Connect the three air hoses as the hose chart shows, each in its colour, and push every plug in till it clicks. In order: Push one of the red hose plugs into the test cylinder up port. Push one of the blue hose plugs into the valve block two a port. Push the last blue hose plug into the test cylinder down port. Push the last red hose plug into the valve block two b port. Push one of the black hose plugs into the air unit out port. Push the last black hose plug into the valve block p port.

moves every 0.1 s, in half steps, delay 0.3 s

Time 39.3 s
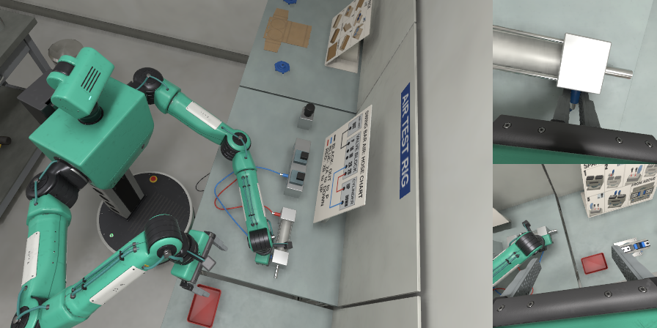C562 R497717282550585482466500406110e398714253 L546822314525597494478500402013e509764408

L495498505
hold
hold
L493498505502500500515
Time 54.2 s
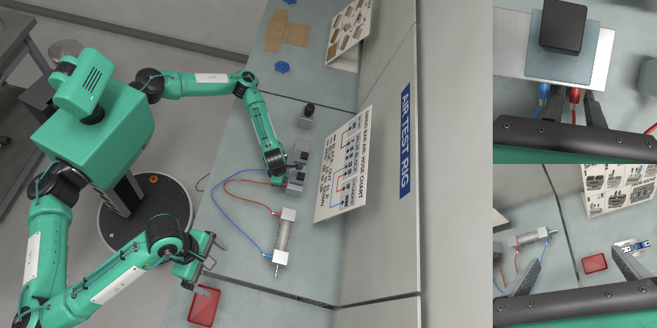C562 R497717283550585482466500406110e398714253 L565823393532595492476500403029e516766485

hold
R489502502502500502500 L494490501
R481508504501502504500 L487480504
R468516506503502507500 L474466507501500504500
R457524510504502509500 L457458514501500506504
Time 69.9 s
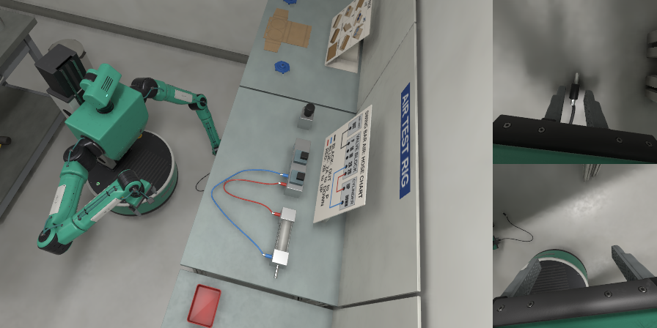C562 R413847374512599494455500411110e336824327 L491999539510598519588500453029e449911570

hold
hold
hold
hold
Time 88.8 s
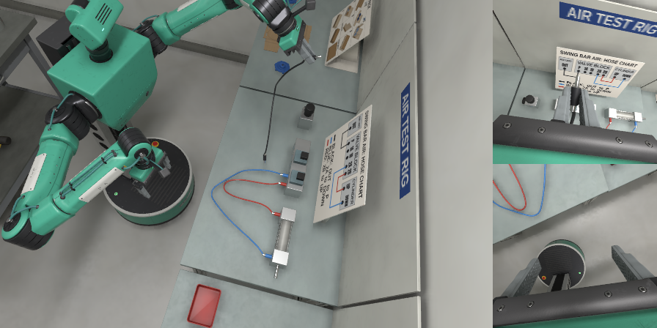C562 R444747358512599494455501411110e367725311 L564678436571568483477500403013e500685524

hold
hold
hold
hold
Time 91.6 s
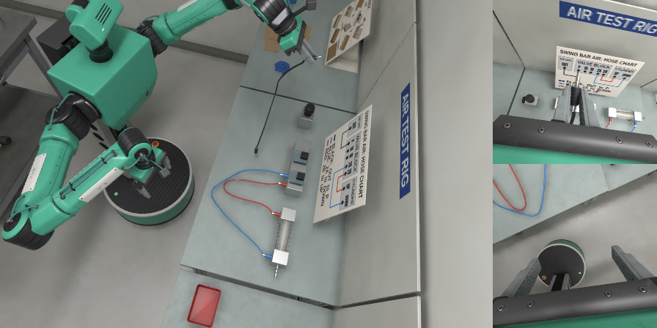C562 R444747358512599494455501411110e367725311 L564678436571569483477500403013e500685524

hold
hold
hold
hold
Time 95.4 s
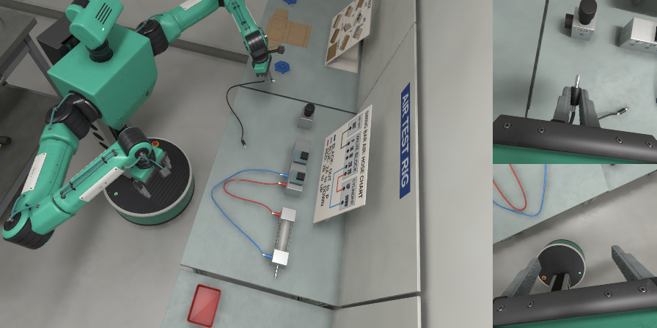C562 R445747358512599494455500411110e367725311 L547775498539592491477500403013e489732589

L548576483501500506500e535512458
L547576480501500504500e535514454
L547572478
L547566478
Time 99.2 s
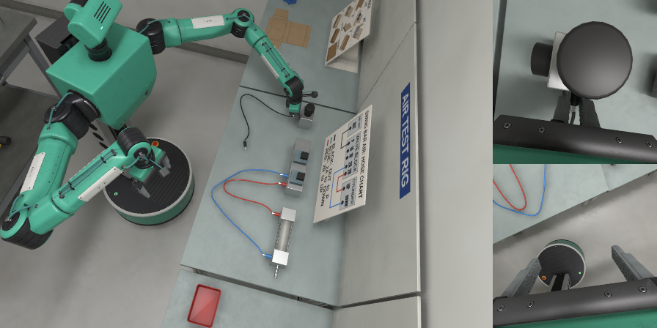C562 R444747358513599494455501411110e367724311 L588822486529595494478500403013e510745556

L500498500
L496498501
L494498501
hold
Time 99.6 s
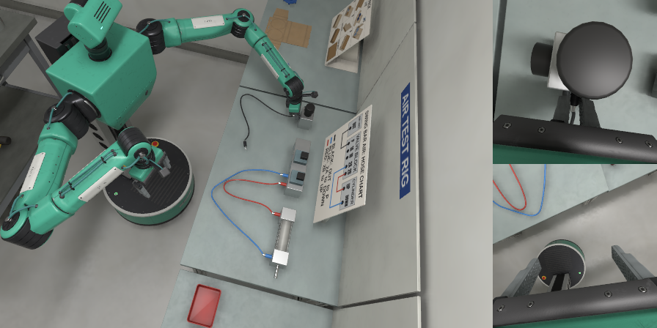C562 R444747358512599494455501411110e367724311 L588822486529595494478500403013e510745556

L494496501
hold
hold
L494496501500500500515
hold
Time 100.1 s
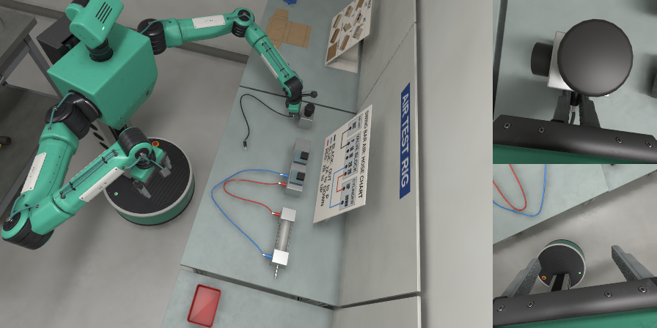C562 R445747358512599494455500411110e367724311 L588822486531595493478500403013e510744557

hold
hold
L498500500
L498500500
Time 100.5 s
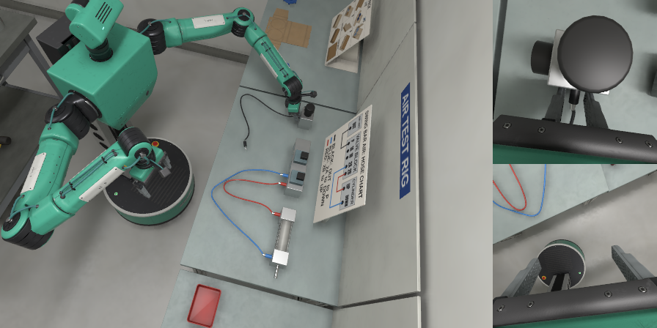C562 R444747358512599494455500411110e367724311 L587822486531595493478500403028e510744558

hold
hold
L494488501
L489480502500502500500
L481470504500506500500
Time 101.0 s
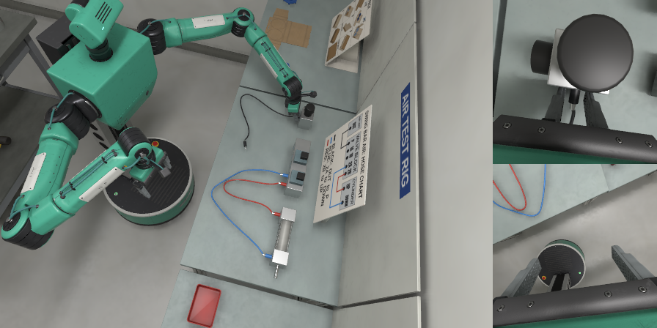C562 R445747358512599494455500411110e367724311 L587822486531595493478500403028e510744558

L469464504500512500500
L456464496500520500500
L445470488500526502505
Re504502501 L440480474500532502500e493488517
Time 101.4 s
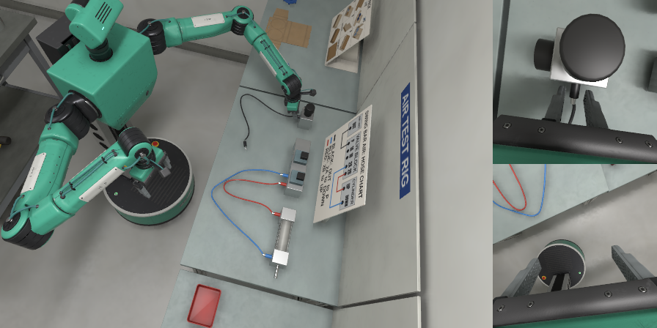C562 R445747358512599494455500411110e367724311 L586820487530595493477500403028e509743560

L438490464500536502500
L437496457500536502500
L435500455502534502500
L433500455502534502500
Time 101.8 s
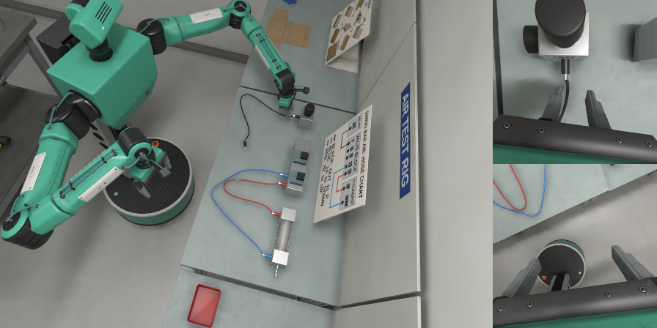C562 R444747358512599494455500411110e367724311 L574813484528595487458500409033e506740566

L434498453500536502500e504496489
L436498453500536500500
L436498453500536500500
L435498455500536502500
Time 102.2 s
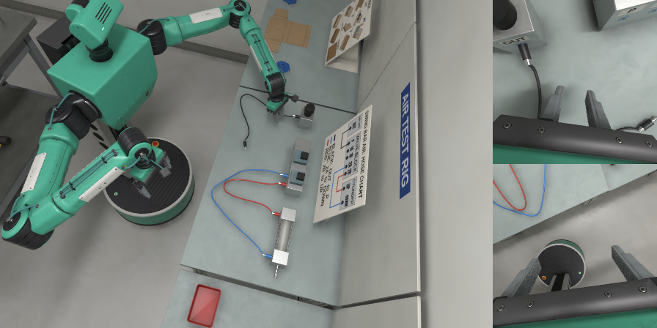C562 R445747358512599494455500411110e367724311 L561813474523596481436500423033e506740566

L435500455502536502505
L435500455502534502500
L435502455500534502497e512498472
L435506457500536500500
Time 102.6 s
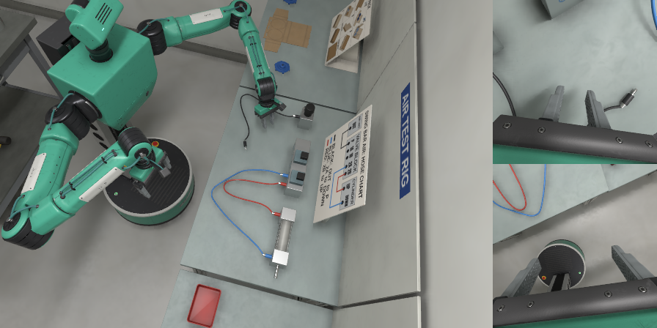C562 R444747358512599494455501411110e367724311 L549813466518596476420500441033e507740564

L437510459500536500500
L442514464500532500500
L450514472500526500500
L463510481502518500500
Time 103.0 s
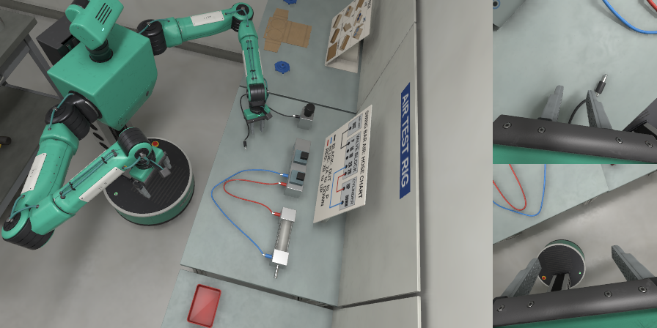C562 R444747358512599494455500411110e367724311 L533814455509596473406500467035e509740559

L478506490502512502500
L489502496500506502500
hold
hold
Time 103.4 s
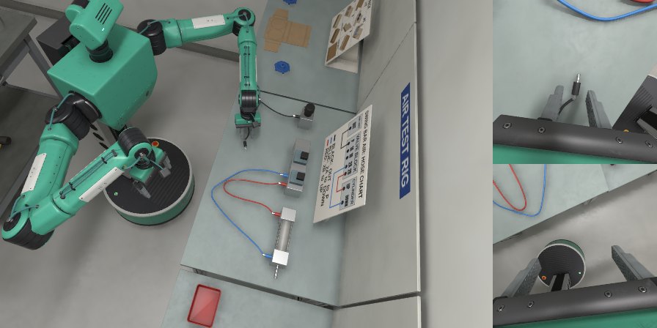C562 R444747358512599494455501411110e367724311 L523817448504596473401500486035e511742554

hold
hold
L499510504500500498503
L499522504500500498495
L499536506500498500500e501514494
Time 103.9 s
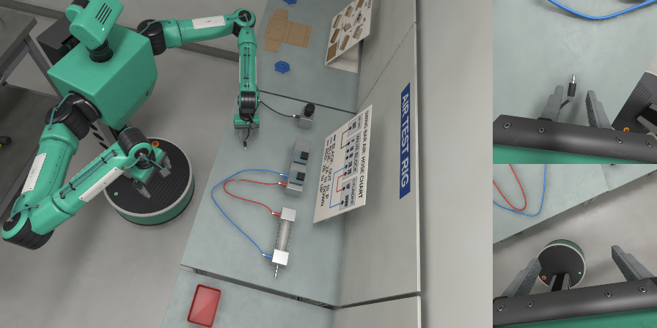C562 R444747358512599494455501411110e367724311 L522817447502596473401499489035e512742553

L501546506e502516488
L501548504
L499542504500500498500
L499528504
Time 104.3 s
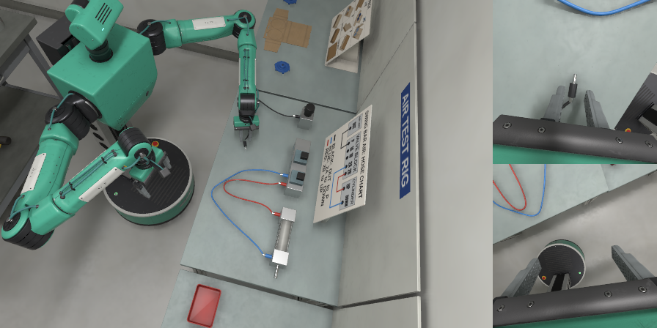C562 R444747358512599494455501411110e367724311 L522821448503596473401500489030e512744553

L498514502500500500503
hold
L498504502
L496504501500500500496
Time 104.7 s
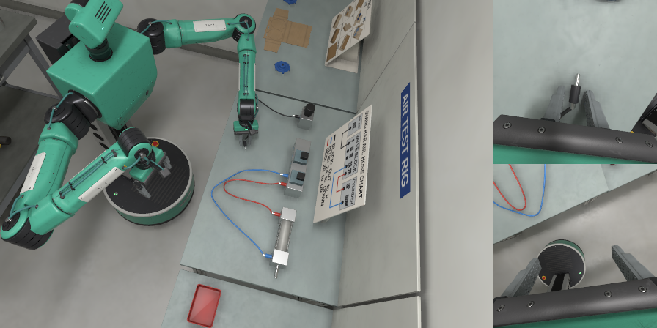C562 R444747358512599494455501411110e367724311 L522831449504596473401500488030e512748551

hold
hold
hold
L500504502500500500471
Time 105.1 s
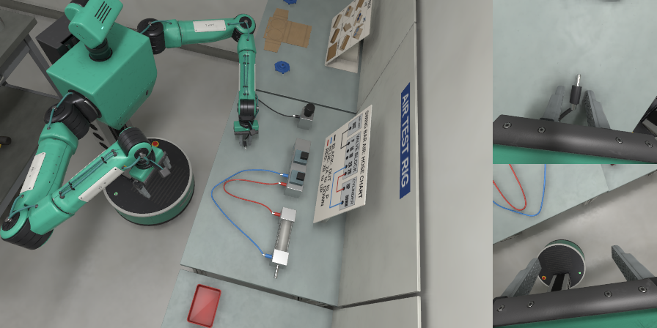C562 R444747358512599494455501411110e367724311 L522831449503596473401500488029e512748551

hold
hold
hold
hold
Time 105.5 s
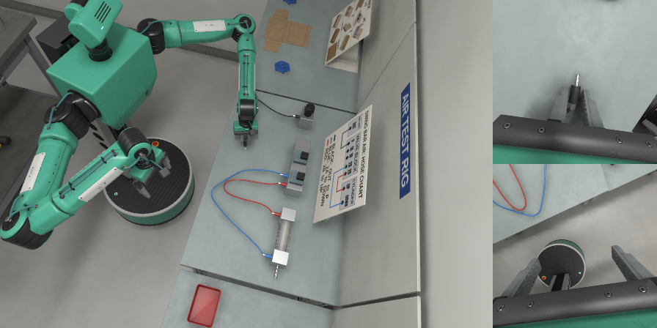C562 R444747358512599494455501411110e367724311 L522831449503596473401500488020e512748551

hold
L500494502
L500484500500498500500
L504468499500494500500
L510458500500490500500
L521454498500484500500
L529456495500478500500
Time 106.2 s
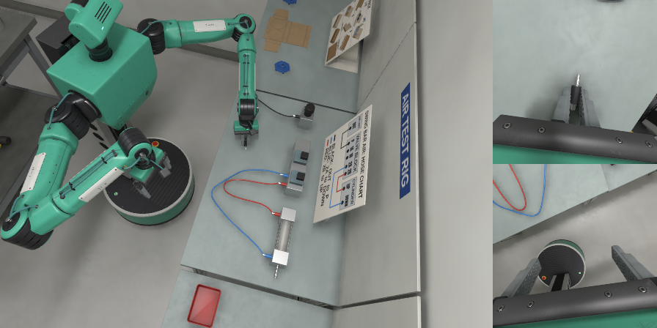C562 R445747358512599494455501411110e367724311 L522830448503596473401500487014e512748552

L533460496500474498500
L531464496500474498500
L525472499500480500500
L515482499498488500500
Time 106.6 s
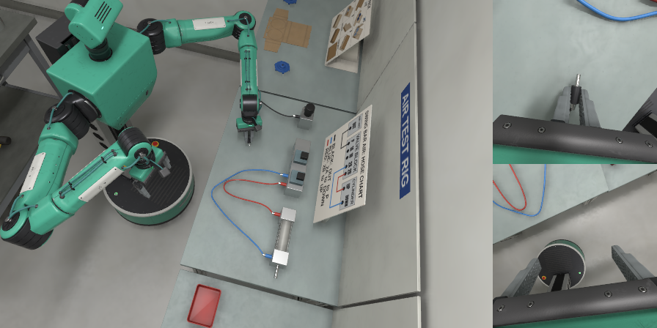C562 R444747358512599494455501411110e367724311 L527821448506596474403500476014e512744552

L506490501498494500500
hold
hold
hold
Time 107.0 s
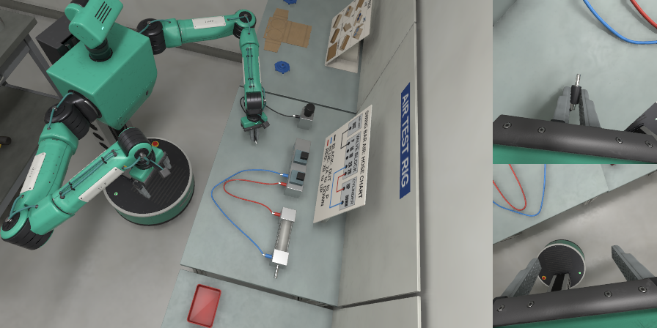C562 R444747358512599494455501411110e367724311 L532816447510596475407500462014e512742551

L504500501500496498500e504492491
L510500500500490498500e502492488
L519496497500484500500
L529498495500478500500
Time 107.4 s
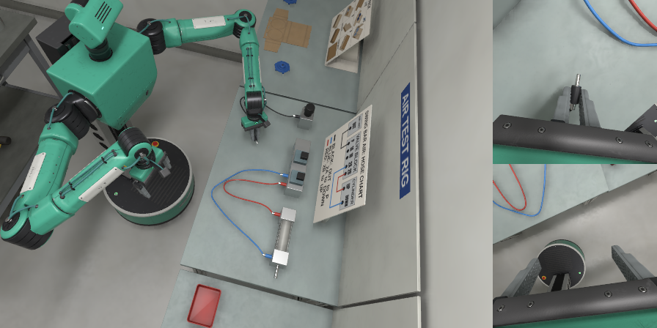C562 R444747358512599494455501411110e367724311 L533815447511596475408500461014e512742551

L538498495500470500500
L542496496500466500500
L544496496500466498500
L544498494498464498500
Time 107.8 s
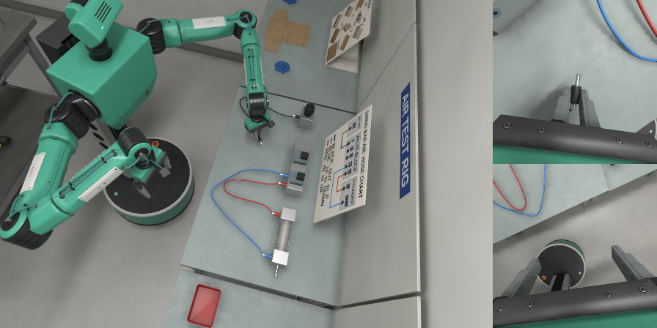C562 R444747358512599494455500411110e367724311 L538815446514596477414500448014e513741549

L544498496498464498500
L544498496500466500500
L544496496500466500500e508494467
L544498496500464498500
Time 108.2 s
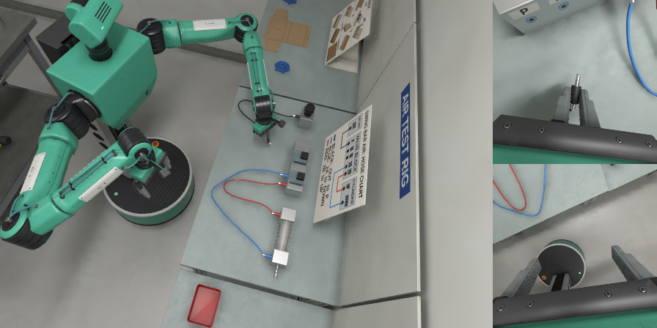C562 R444747358512599494455501411110e367724311 L547815445520596480429500430014e514742545

L540502495500464498500
L537508497500466498500
L531518498498468498500
L527524499498470498500
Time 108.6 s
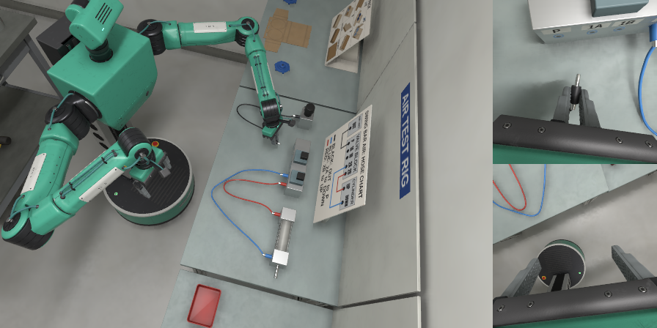C562 R444747358512599494455501411110e367724311 L558815444525596487452501412014e515741539

L523524498500478500500
L521520498500486500500
L515514499
L508508500500498498500
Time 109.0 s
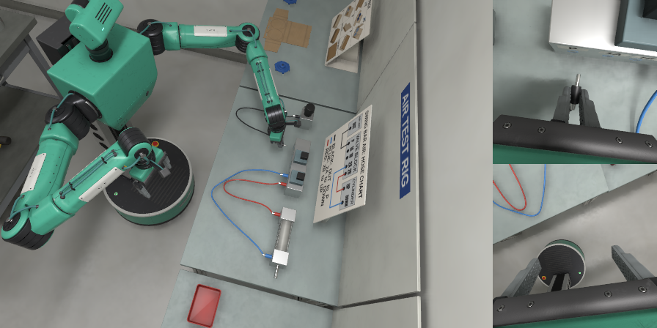C562 R444747358512599494455501411110e367724311 L564820443528596493474500403014e516744533

hold
hold
hold
hold
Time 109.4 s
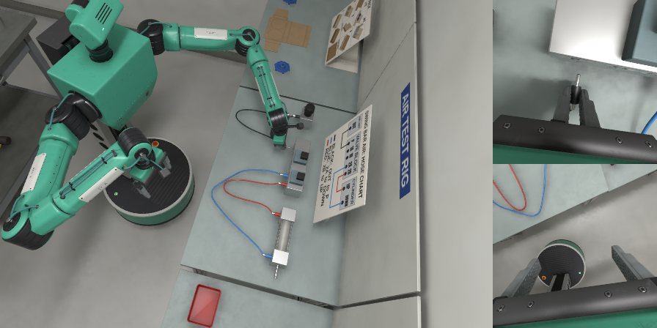C562 R444747358512599494455501411110e367724311 L567823442528596494478501402014e516746529

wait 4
L502498502
L505496505
L511496508498500502500
L517494509
L519496508
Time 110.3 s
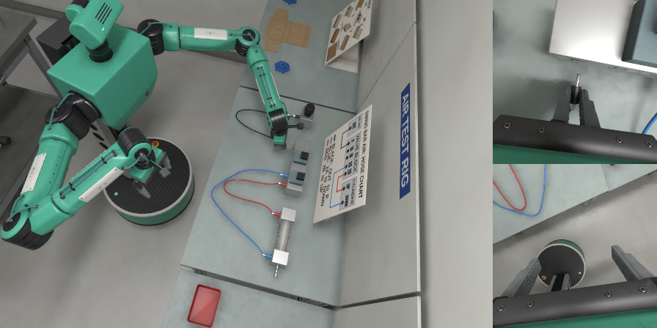C562 R444747358512599494455501411110e367724311 L568823442529596494478501402014e516746529

L518496503
L518498499e501500482
L517498497e499498484
L517498497
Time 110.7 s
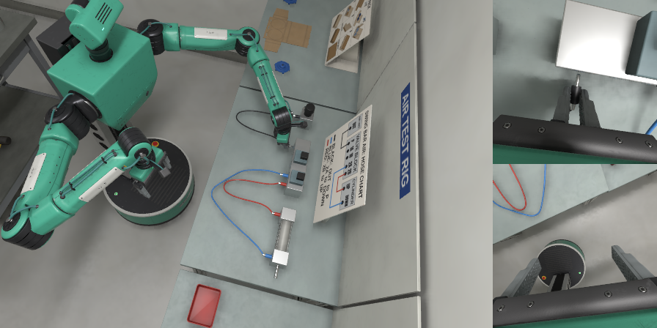C562 R444747358512599494455501411110e367724311 L572822444528596493478500402014e516746529

L519498497
L519498497
L521500498
L521500498
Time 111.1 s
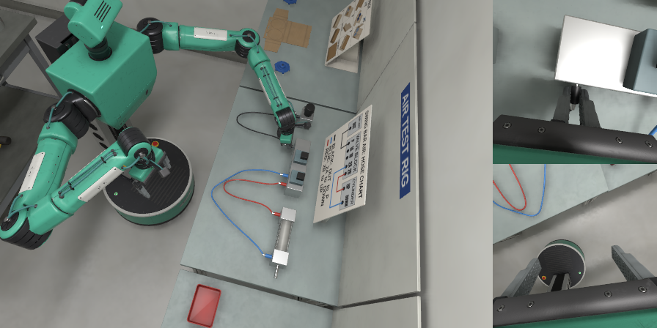C562 R444747358512599494455501411110e366723311 L575822443527596494478500402014e517746527

L516500499
hold
L516498499
hold
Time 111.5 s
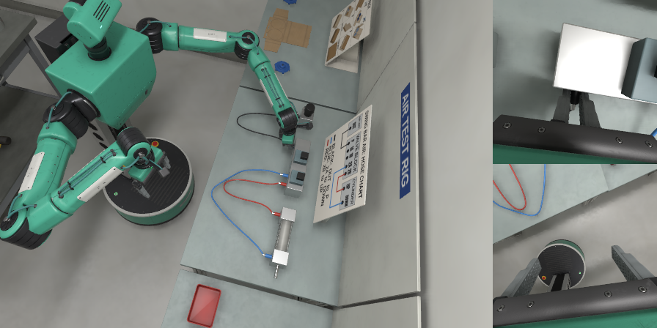C562 R444747358513599494455501411110e366723311 L577822443526596494478500402014e517747525

hold
L508498500
L502498500
L498498502
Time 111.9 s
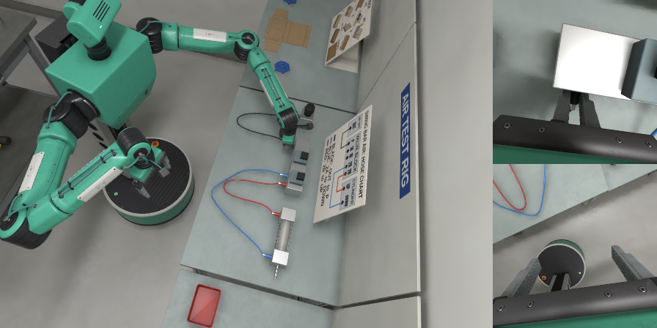C562 R444747358513599494455501411110e367723311 L577822443526596494478500402014e517747524

L495498503
hold
hold
L496498501500500500515
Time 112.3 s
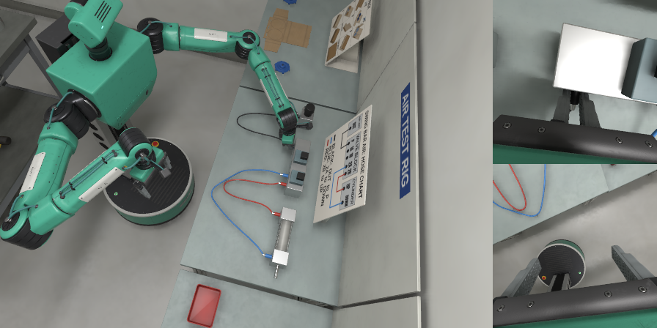C562 R445747358512599494455501411110e367723311 L577822443527596494478500402014e517747525

hold
hold
hold
hold
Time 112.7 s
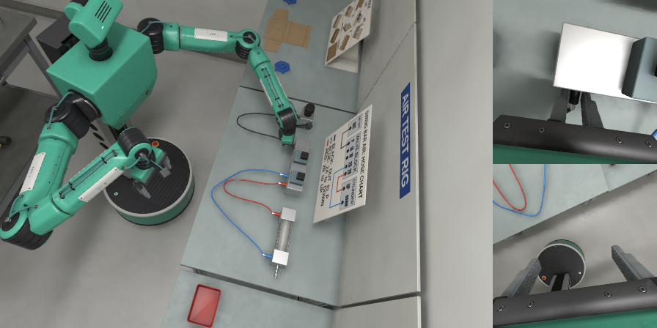C562 R444747358512599494455501411110e366723311 L576822443528596493478500402028e517747526

L498498502
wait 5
L499498504
hold
hold
hold
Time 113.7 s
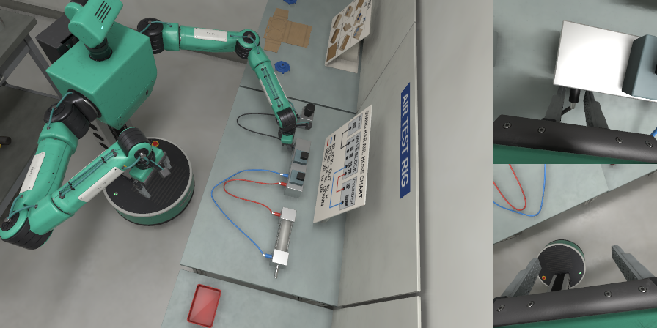C562 R444747358512599494455501411110e366723311 L576822443528596494478500402029e517747526

Re508510502 L496492501
L493482503
L483468505
L472456509
L457450512
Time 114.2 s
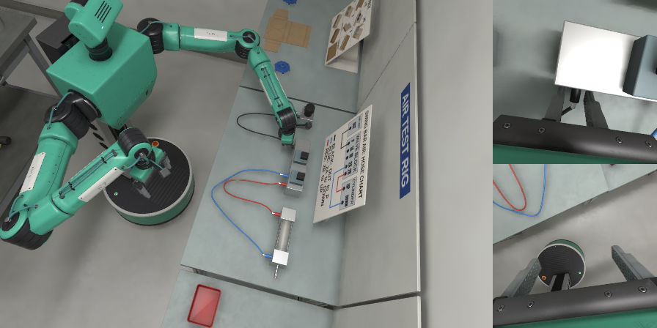C562 R444747358512599494455501411110e367724311 L576822443528596494478500402029e517747527

L446446514
Re504500501 L436444514e495468536
L434444516e493466537
L438450515500500500500
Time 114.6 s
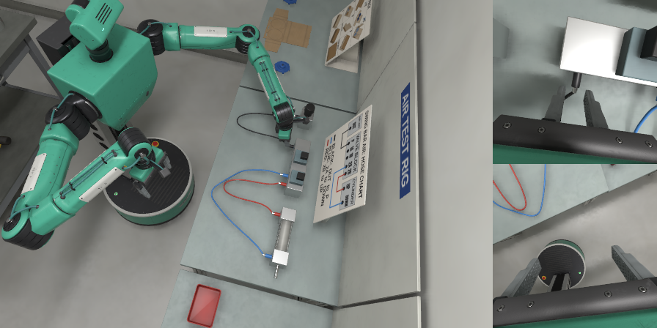C562 R444747358512599494455501411110e367724311 L570813444528596493478500402029e516743532

L444460514
L459470511
L476480508
L489490504
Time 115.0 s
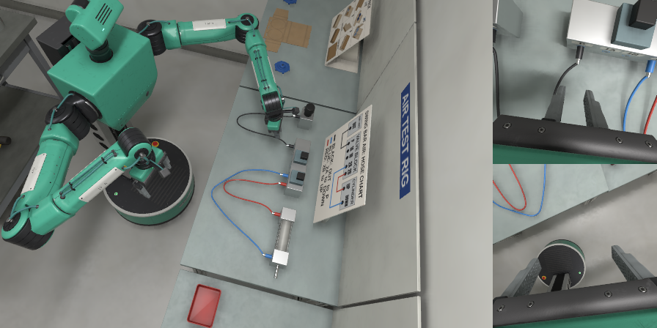C562 R444747358512599494455501411110e367724311 L559803447528596493478500402029e515737540

hold
hold
hold
hold
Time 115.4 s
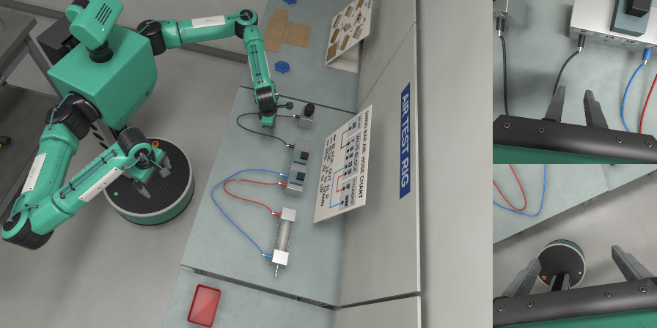C562 R444747358512599494455501411110e367724311 L552798449528596493478500402029e514735543

hold
hold
hold
hold
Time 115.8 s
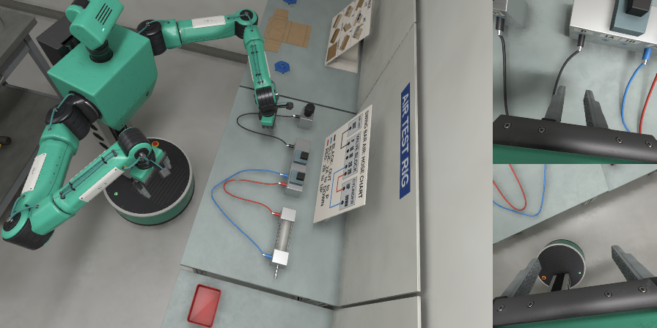C562 R444747358512599494455501411110e367724311 L551798449528596493478500402029e514735543

hold
hold
hold
hold
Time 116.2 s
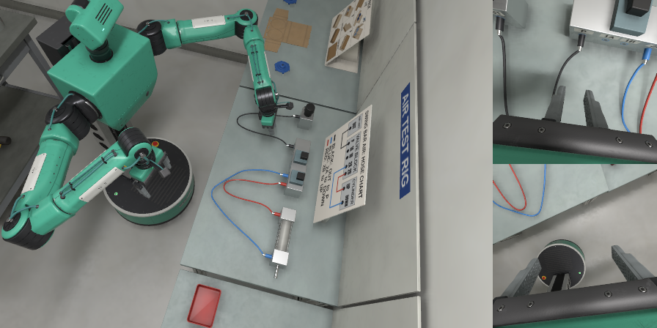C562 R444747358512599494455501411110e367724311 L551798449528596493478500402029e514735543

done
